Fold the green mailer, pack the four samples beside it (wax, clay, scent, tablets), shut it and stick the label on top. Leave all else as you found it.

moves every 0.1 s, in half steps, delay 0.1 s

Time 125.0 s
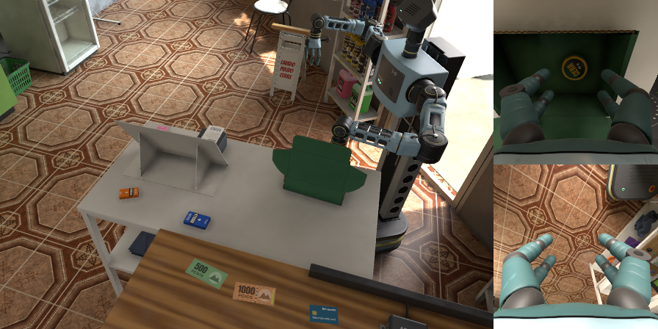C544 R596759744500600498521498402064t518460631i519540631m481540631r481460631e672715743 L592765525499600500591501459072t519544631i519456631m481456631r481544631e662710496

R510518661e478498504 L595450494499564497500
R508518660 L607462492499572497500
R509518651 L611468493499574497500
R507514611 L611470493499574497500
R505506561 L611470493499574497500
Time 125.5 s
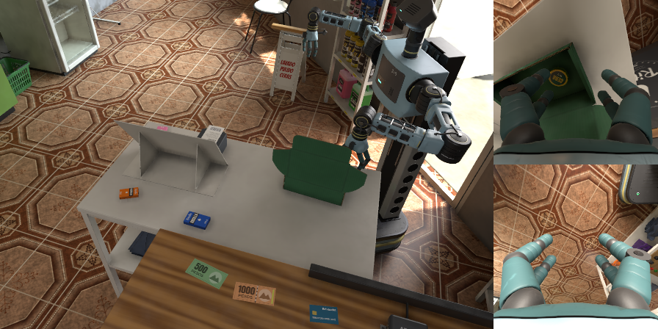C544 R598763776500600498521498402064t518460631i519540631m481540631r481460631e667713744 L610755524499600500565501424072t519544631i519456631m481456631r481544631e678706493

L612470491499576497500
L608472490501572498500
L579480493501552498500
hold
L517496500
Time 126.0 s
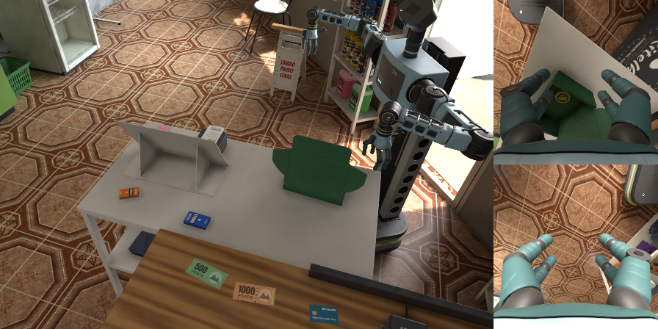C544 R598763781500600499521499402064t518460631i519540631m481540631r481460631e665712745 L630749523499600500524500403072t519544631i519456631m481456631r481544631e700704494

hold
hold
hold
R503498499
hold
